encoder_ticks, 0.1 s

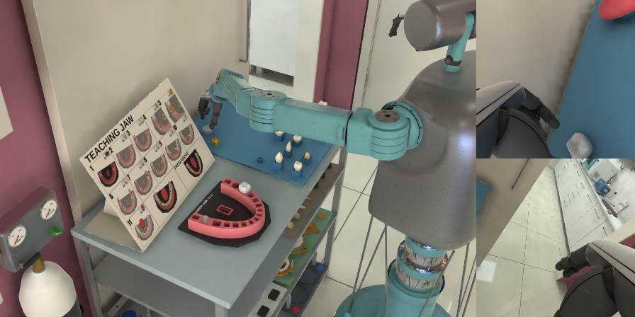R joints 67 74 -28 137 73 -104 61, 400 -330 272, 0 0 -100, 98 -20 0, 96, tips 15 -12 123, 21 106 124, 4 106 125. L joints 91 23 -102 49 70 -43 24, 714 245 55, 4 19 -98, -98 20 0, 29, tips 15 -16 124, 15 -77 125, 7 -44 74. Torso joints 305. Base. Camera -495 1203 1133, 58 -52 -63, -67 -75 1
2815,2890,1728,3602,2879,870,2742,96,15,-12,123,21,106,124,4,106,125,3085,2315,887,2609,2839,1555,2320,29,15,-16,124,15,-77,125,7,-44,74,305,0,0,2048

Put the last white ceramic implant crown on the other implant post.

2815,2890,1727,3601,2879,870,2742,96,15,-12,123,21,106,124,4,106,125,3073,2309,885,2600,2826,1561,2339,22,15,-21,124,15,-72,125,7,-44,74,305,0,0,2048
